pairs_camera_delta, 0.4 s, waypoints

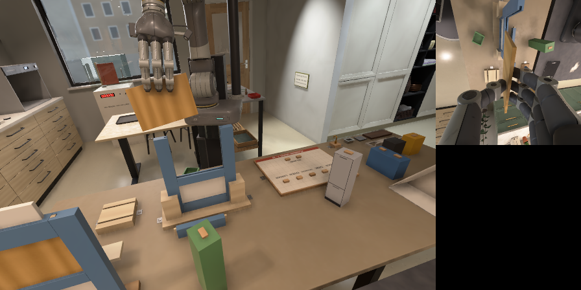R -169 -174 559, 1 98 19, 25 18 -95, 1, tips 0 -14 175, 30 9 178, 0 9 178, -30 9 178. Base. Camera 554, -9 -88 -47

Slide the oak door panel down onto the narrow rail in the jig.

position x=+74 y=-9 z=-36 rotation rx=+3.0 ry=-2.0 rz=+4.3 grip=-1 thumb thumb_x=+0 thumb_y=+20 thumb_z=-9 index index_x=+0 index_y=-12 index_z=-5 middle middle_x=+0 middle_y=-9 middle_z=-4 ring ring_x=+0 ring_y=-11 ring_z=-4 | base forward=+0 left=+0 turn_left=+0.0
